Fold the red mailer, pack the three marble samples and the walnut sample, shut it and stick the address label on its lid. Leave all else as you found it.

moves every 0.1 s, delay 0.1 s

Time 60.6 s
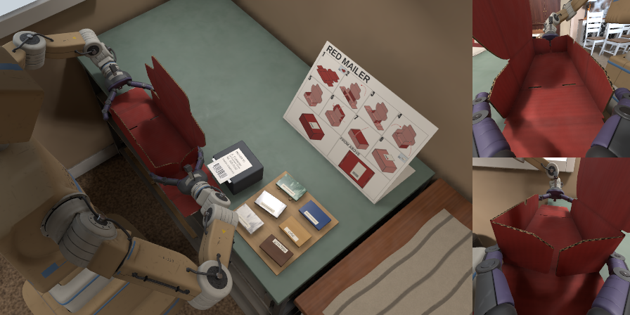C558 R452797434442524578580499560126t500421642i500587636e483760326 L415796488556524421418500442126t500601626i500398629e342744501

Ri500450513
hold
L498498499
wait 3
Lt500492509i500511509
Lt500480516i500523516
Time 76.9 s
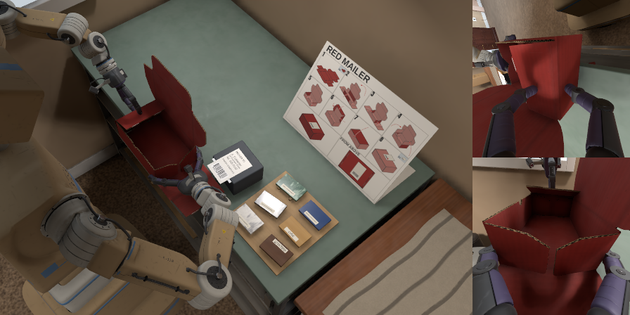C558 R452798434441524577580499560126t500415639i500584639e483760326 L420785475544582463451557566045t500531646i500469646e339713505

Rt500517507i500477509 L504508493528499519500
Rt500516507i500478508 L502509495522499515500e554477468
Ri500479508 L500506498513500509500i500502500e533487478
Rt500517507i500478508 L499502499
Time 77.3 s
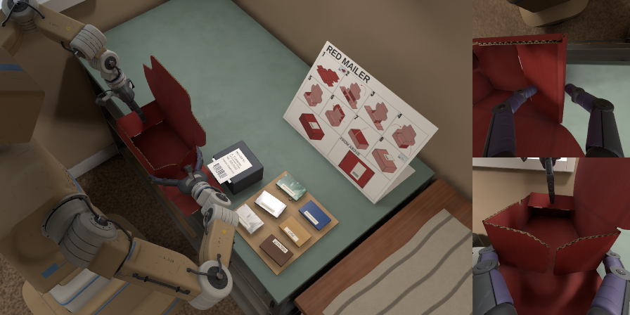C558 R452798434441524577580499560126t500415639i500584639e483760326 L422789473522597496441516579046t500531646i500468647e359703495

Rt500519508i500477509
Ri500476509 Li500502500
Rt500515506i500481507 L499501499501500501500t500495500i500501500
Rt500505502i500494503 L499508499506500505500
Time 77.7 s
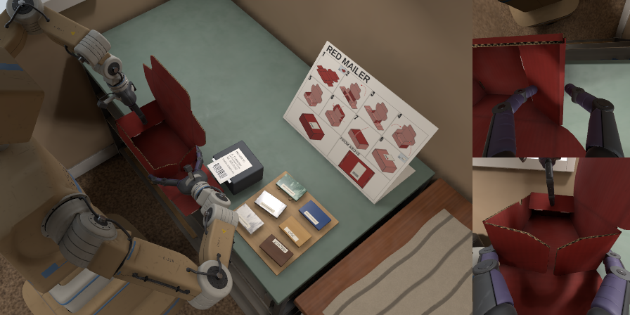C558 R452798434441524577580499560126t500416639i500585639e483760326 L422789473521598498441514579045t500531646i500469647e360703494

Rt500499499i500501500 L499514500511500508500t500495500
Rt500496497i500503498 L498517500509500506500t500495498i500508498
Rt500495496i500504498 L497517501t500495498i500509498
Rt500492494i500508496 L496515502t500495499i500509499
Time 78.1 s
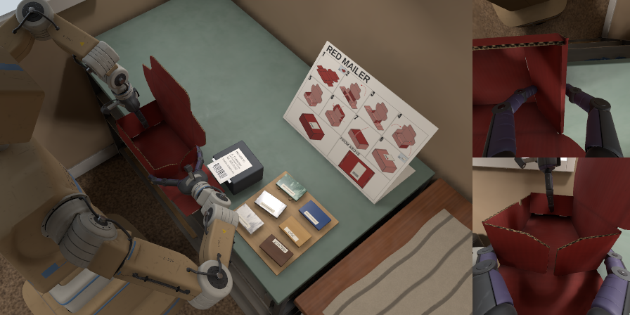C558 R452798434441524577580499560126t500413637i500588637e483760326 L421795474513599509440501580039t500525646i500470646e368704488

Rt500491494i500508495 L496513502t500496499
Rt500491494i500508495 L497507502t500496500i500506500
Rt500496497i500504497 L497503502t500495499i500508498
Rt500500501i500501499 L497500502t500494499i500509498
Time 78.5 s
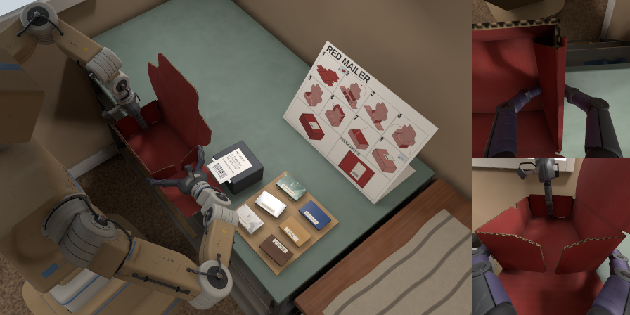C558 R452798434442524578580500560126t500403630i500596632e483760326 L421800475513599510440500580027t500520644i500477645e368707489

Rt500502502i500499501 L497499502t500493499i500510498
L497498502t500493498i500511497
L498497501t500492498i500512497
L499496500t500491497i500514495
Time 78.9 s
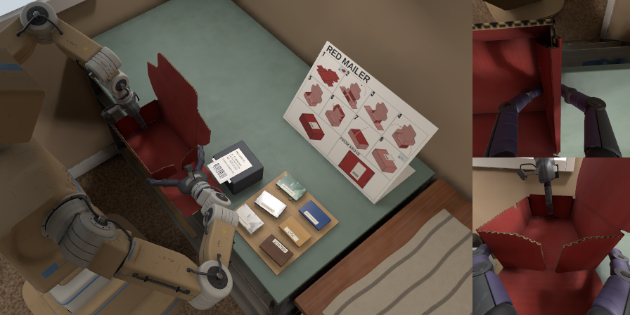C558 R452798434442524577580500560126t500403631i500597632e483760326 L420800476513599510440500580019t500517645i500481645e367708490

L499496500t500491497i500515495
Lt500490497i500516495
Lt500490497i500517494
L498501500t500489496i500518493
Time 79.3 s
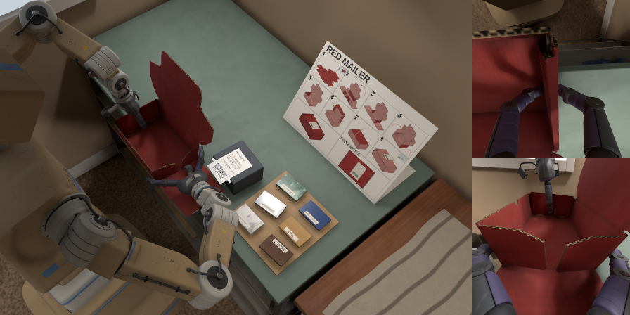C558 R452798434442524577580500560126t500403631i500596633e483760326 L420799476513599510440500580014t500514644i500483645e367707490

L498502500t500488496i500519492
Li500519492
Li500520492
hold
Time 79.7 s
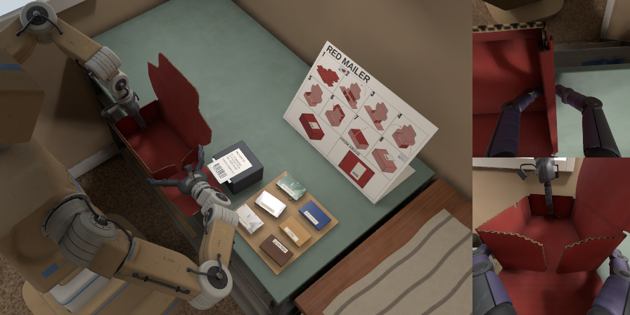C558 R452798434442524577580500560126t500403631i500596633e483760326 L420800476513599510440500580011t500511644i500484645e367708490

hold
hold
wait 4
R499498501 L495498507
R498498503 L491498515
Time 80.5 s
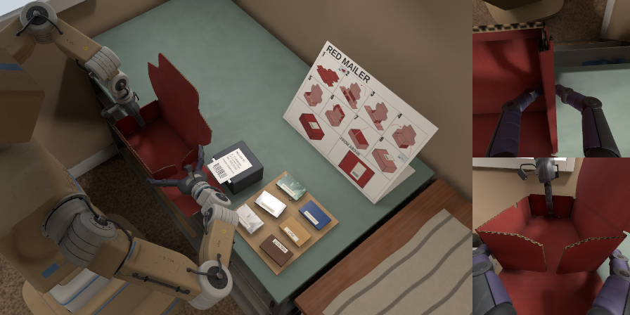C558 R452798434442524577580500560126t500403631i500596633e483760326 L420800476513599510440500580010t500512644i500485646e367708490

R497496505500501500500 L486499523500501500500
R497493506500502500500 L483499528
R497491506 L484499527500501500500
R497491505500501500500 L486499524500501500500
